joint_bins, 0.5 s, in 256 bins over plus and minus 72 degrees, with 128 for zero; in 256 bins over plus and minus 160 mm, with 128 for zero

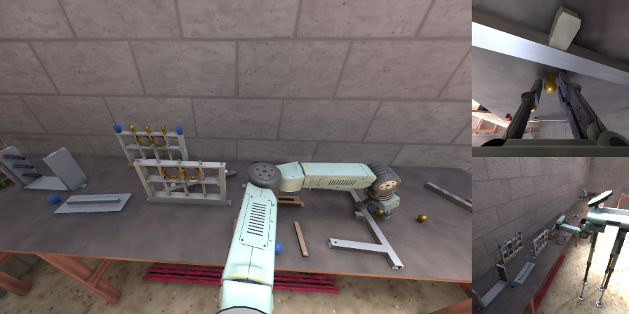R joints 2 91 90 85 97 58 165, 674 -535 30, 15 -52 -84, 96 27 0, 29. Torso joints 570. Base. Head 4 35. Camera 244 6 558, 82 6 -57, 7 -100 0

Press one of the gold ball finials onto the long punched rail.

128 128 128 128 128 128 128 1 128 128 128 128 128 128
